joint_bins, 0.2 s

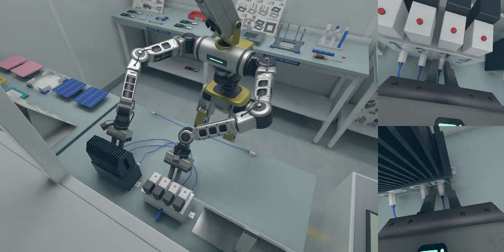R joints 93 20 -117 57 -95 39 38, 693 -154 52, 57 9 -82, 15 -99 0, 28. L joints 88 26 -106 76 -126 58 75, 646 156 51, 61 9 -79, 15 -99 0, 16. Torso joints 408. Base. Camera 939 490 848, -53 -43 -73, -62 78 -1

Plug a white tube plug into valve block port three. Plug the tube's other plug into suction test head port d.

127 127 128 126 129 128 127 70 128 128 128 127 128 128 127 70 128 128 128 128
